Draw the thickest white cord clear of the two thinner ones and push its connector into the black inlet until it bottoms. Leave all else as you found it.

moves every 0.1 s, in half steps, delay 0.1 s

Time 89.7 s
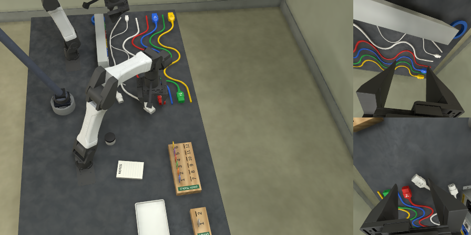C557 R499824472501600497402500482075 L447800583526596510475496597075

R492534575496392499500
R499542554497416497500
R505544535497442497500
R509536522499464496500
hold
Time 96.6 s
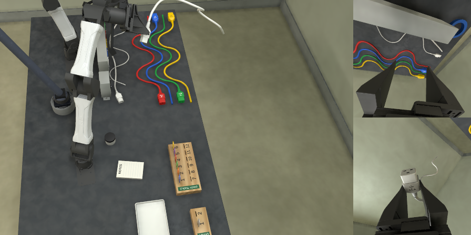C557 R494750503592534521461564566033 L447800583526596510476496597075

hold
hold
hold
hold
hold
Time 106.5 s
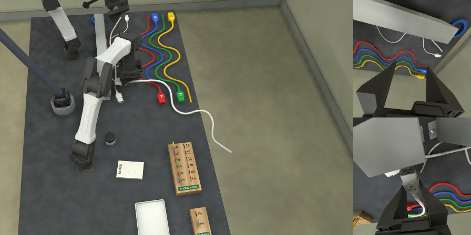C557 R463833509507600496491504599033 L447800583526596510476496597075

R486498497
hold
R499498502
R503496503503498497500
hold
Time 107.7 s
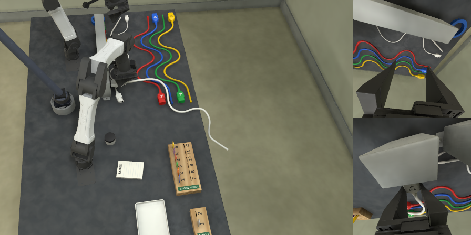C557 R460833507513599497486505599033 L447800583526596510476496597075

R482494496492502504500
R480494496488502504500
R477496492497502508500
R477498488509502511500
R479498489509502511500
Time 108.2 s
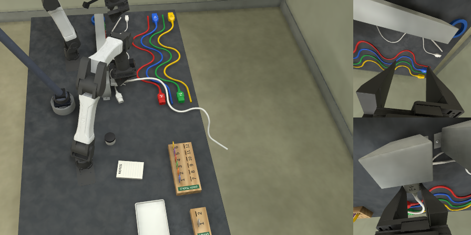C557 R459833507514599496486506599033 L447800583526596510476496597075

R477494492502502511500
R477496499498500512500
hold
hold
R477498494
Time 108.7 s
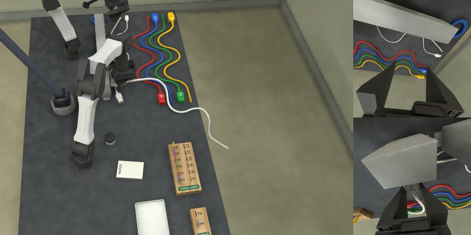C557 R459833507514599499487503599033 L447800583526596510476496597075

R480498496
R492502504498500506500
R506506513501502503500
R506506513502502501500
R503504509
R491502503499500502500
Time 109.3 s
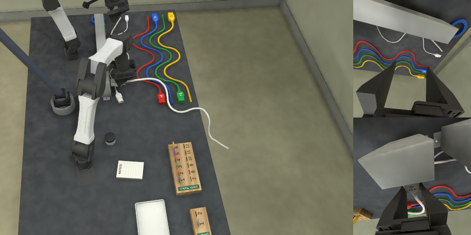C557 R459833507513599498487504599033 L447800583526596510476496597075

R484500499498500506500
R480500496490500505500
R479498493485500506500
R477500492495500509500
R475500487509502511500
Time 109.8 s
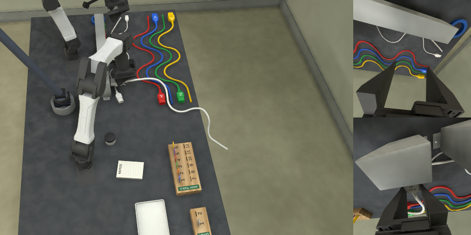C557 R459833508513599496486505599033 L447800583526596510476496597075

R477500488509502511500
R477494494502500511500
R478496497
hold
hold
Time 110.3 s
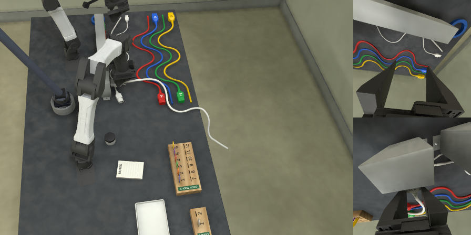C557 R458834507512599498487503599033 L447800583526596510476496597075

hold
R479494493489498509500
R475492492484496509500
R466492488495498515500
R458492482508502520500
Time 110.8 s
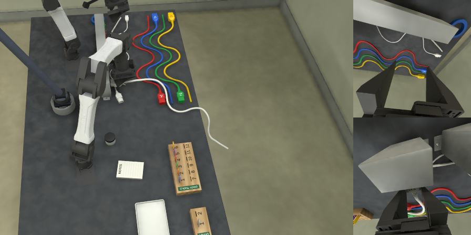C557 R457834507512599494486507599034 L447800583526596510476496597075

R448492480501498523500
R438490477487494527500
R427490471485498533500
R417490464490504537500
R410490461492500542500
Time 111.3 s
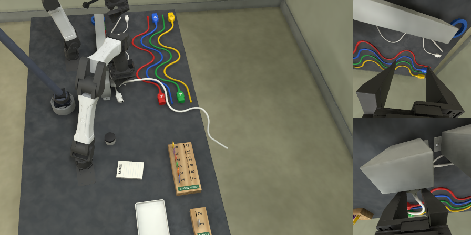C557 R457834507513599496486506599033 L447800583526596510476496597075

R401488462487490544500
R402488465485484545500
hold
hold
hold
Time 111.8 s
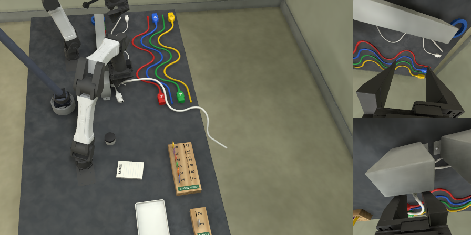C557 R454834507512599497483505598033 L447800583526596510476496597075

R413488462
R406488460485492545500
R398488457482492547500
R393486449480510546500
R389486441476524547500
R383486448478504552500
R378486455479480556500
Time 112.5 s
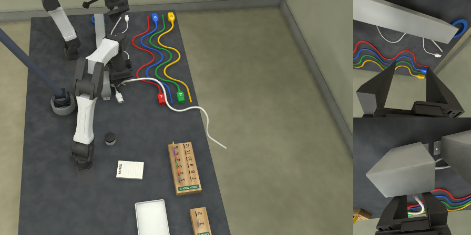C557 R454834506514599498484504599033 L447800583526596510476496597075

R378484444476496557500
R379484432474520557500
R378484442476504557500
R376484454480480561500
R378484444475498561500
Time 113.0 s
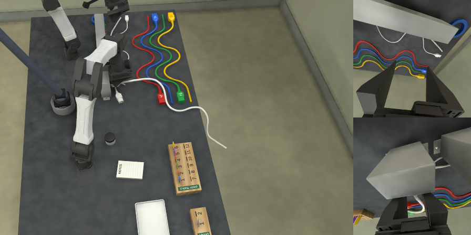C557 R454834506516599499486504599033 L447800583526596510476496597075

R379482432471520560500
R379484440476504559500
R377484452479480563500
R378484444475498561500
R379484432471520560500
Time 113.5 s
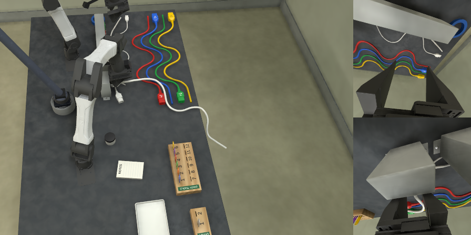C557 R454834506517599498486504599033 L447800583526596510476496597075

R378484442475504561500
R374486453477480562500
R376484443475498561500
R378482431473520561500
R376482441475504561500
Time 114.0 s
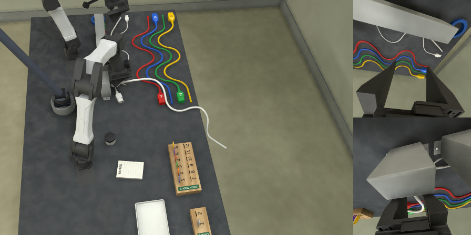C557 R453834506517599498483505598033 L447800583526596510476496597075

R374484453477480562500
R373484445474498563500
R375484432473522561500
R374484443477504562500
R372486455479480563500
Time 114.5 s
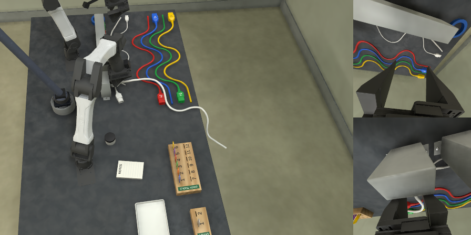C557 R453834506517598498485504599033 L447800583526596510476496597075

R372484446474498563500
R375482432471520562500
R376482441474504563500
R374484453478482564500
R374482443474500563500
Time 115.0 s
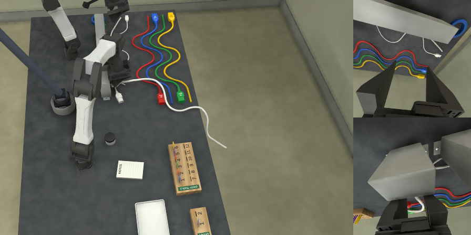C557 R453834506518598498485504599033 L447800583526596510476496597075

R377480433473522563500
R376482441476504564500
R374482453478480564500
R375482445474500563500
R377482433473522563500
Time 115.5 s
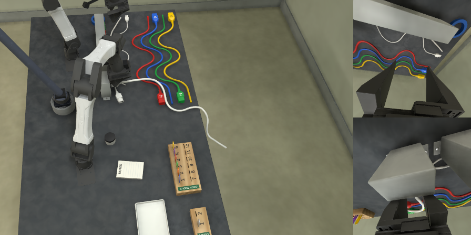C557 R453834506518598498485505599033 L447800583526596510476496597075

R376484441477504562500
R376486454478480564500
R375484445474498563500
R377484433473522563500
R378484442477504562500
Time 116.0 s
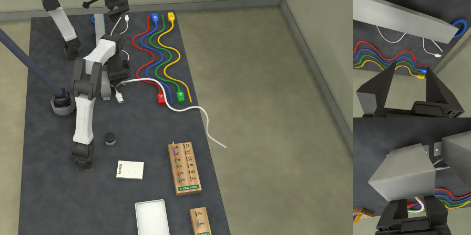C557 R453834506518598498483505598033 L447800583526596510476496597075

R376484454478482564500
R377484446474498563500
R379482434473522563500
R378484444477504562500
R376484456480482565500
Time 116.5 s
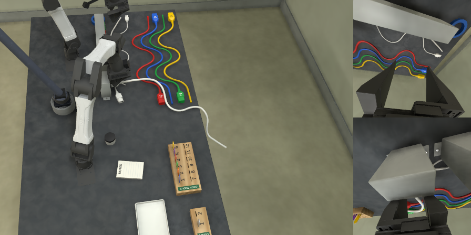C557 R453834506518598498484505599033 L447800583526596510476496597075

R377484446476500564500
R377482433473524563500
R377482439477514562500
R376484450476494564500
R377482450476494564500
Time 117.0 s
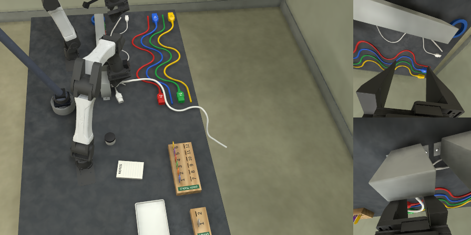C557 R453834506518598499485504599033 L447800583526596510476496597075

R379482446474502563500
hold
R379482445477506562500
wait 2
R391484453479504556500
R404486459483502551500
R417486466485502545500
R429486472487502540500
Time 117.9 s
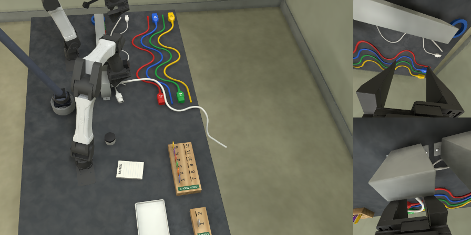C557 R453834506518598498485505599033 L447800583526596510476496597075

R442486478490502535500
R453488484492502529500
R467492491497502522500
R480494496499502515512
R493496502501504509500
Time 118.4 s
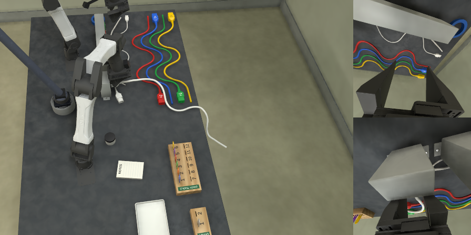C557 R454834506517599497486505599035 L447800583526596510476496597075

R510498508504504499519
R513500506504504495500
hold
R507500504
R507498504
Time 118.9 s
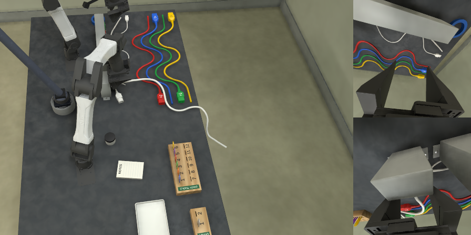C557 R454834507515599498487504599064 L447800583526596510476496597075

R509486505
R515472505
R528452505502510501500
R538438500503520505505
R546440496506540515500
R544448496507560523505
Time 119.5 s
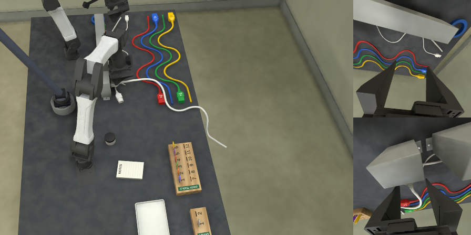C557 R458828510516599502490499600069 L447800583526596510476496597075

R539460496511576531500
R534466501514584534500
R524474504512576534500
R514476509512562527500
R502480511508542520500
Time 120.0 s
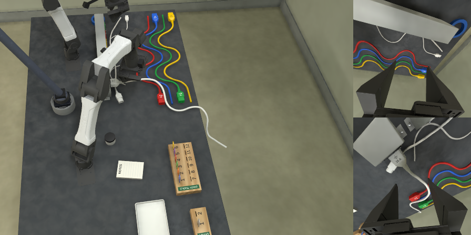C557 R468820509505600505529494595074 L447800583526596510476496597075

hold
R494490506
hold
R496494501
R499488502501504503500
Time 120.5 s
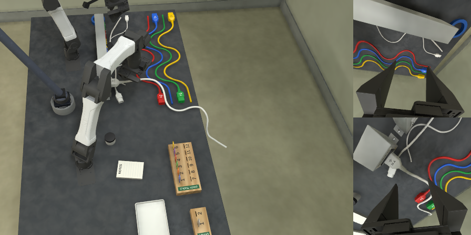C557 R469818510498600508546494589074 L447800583526596510476496597075

R505476504
R511456506511504498500
R517440506521502494500
R520426504526502492500
R523416508528500491500
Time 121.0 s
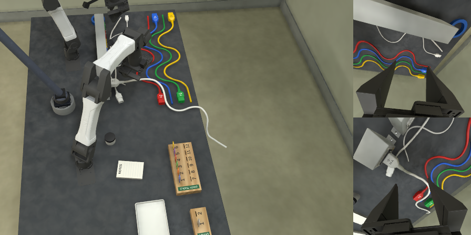C557 R471814511500599512547489588074 L447800583526596510476496597075

R521428511524498491500
R517442512520496492500
R508464507
hold
R497488501504498499500
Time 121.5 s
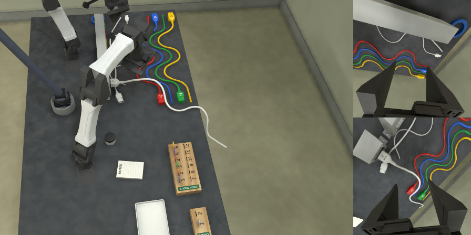C557 R475802512506597525547475585074 L447800583526596510476496597075

hold
hold
hold
hold
hold
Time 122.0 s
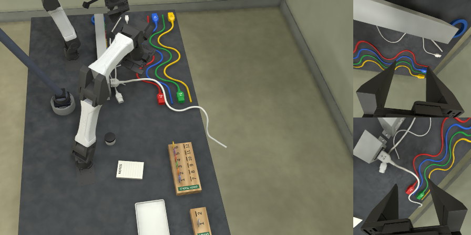C557 R475801512506596526546474585074 L447800583526596510476496597075

hold
hold
hold
hold
hold
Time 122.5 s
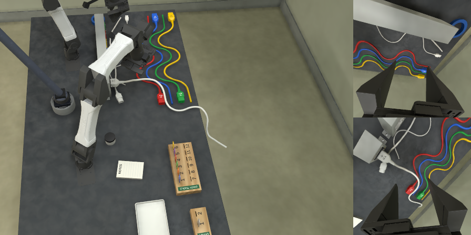C557 R475801512506596526546474585074 L447800583526596510476496597075

done
